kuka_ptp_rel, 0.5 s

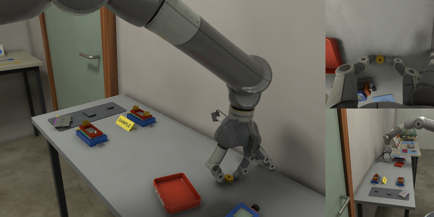R joints 3 72 -7 51 -11 68 -25, 788 -73 24, 0 0 -100, 100 -5 0, 33, tips 0 -29 176, 30 125 157, 0 27 178, -30 125 157. Torso joints 868. Camera 375 -474 457, 41 82 -41, 90 -43 4

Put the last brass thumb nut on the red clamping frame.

GRIP(20.5)
SET_thumb({thumb_x 0.0, thumb_y 5.6, thumb_z -0.2})
SET_middle({middle_x 0.0, middle_y -8.2, middle_z -0.6})
